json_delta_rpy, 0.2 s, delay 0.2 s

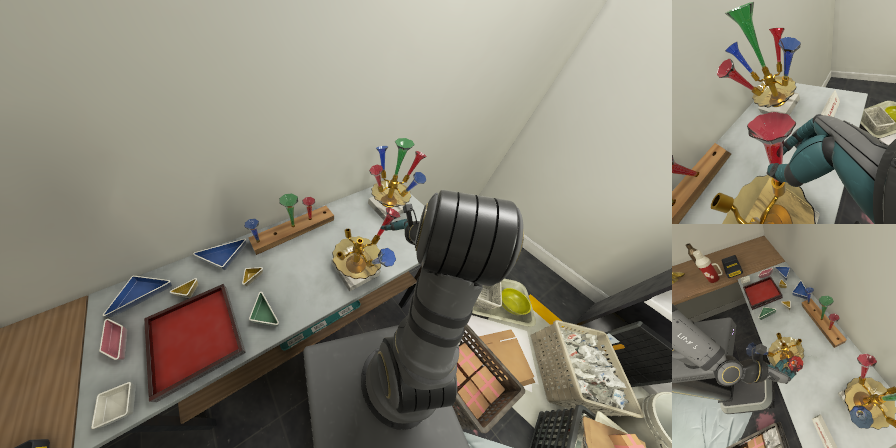R 470 -93 200, 53 64 -56, 50 -77 -40, 7, tips 12 26 104, 13 54 105, 6 38 53. Camera 37 181 769, 63 -16 -76, -21 -98 3

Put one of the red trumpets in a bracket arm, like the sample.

{"arm": {"position": {"x": -0.5, "y": 0.4, "z": 0.2}, "grip": 0.16, "thumb": {"thumb_x": 0.0, "thumb_y": -1.5, "thumb_z": -0.1}, "index": {"index_x": 0.0, "index_y": 2.0, "index_z": -0.1}}}
